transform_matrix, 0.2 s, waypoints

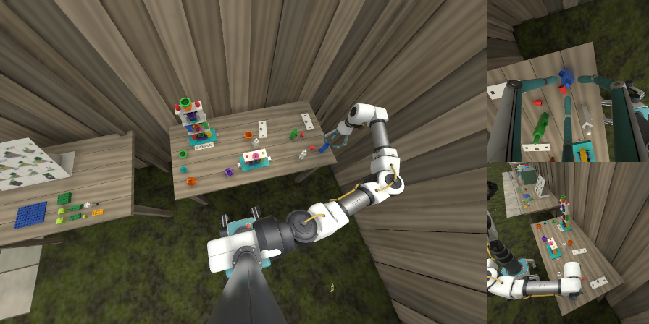R 467 -688 145, -1 0 -100, -71 71 0, 49, tips 0 -31 200, 26 15 200, -26 15 199. Base. Camera 110 -25 1082, 35 -8 -93, -23 -97 -1
matrix: -0.706 -0.709 -0.005 0.467 -0.709 0.706 -0.003 -0.688 0.006 0.002 -1.000 0.145; gripper: 0.049; thumb: 0.000 -0.031 0.200; index: 0.026 0.015 0.200; middle: -0.026 0.015 0.199
base: 0.000 0.000 0.000

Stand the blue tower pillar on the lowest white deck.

matrix: -0.745 -0.667 0.003 0.468 -0.667 0.745 -0.004 -0.685 0.001 -0.005 -1.000 0.123; index: 0.027 0.016 0.199; middle: -0.027 0.015 0.199
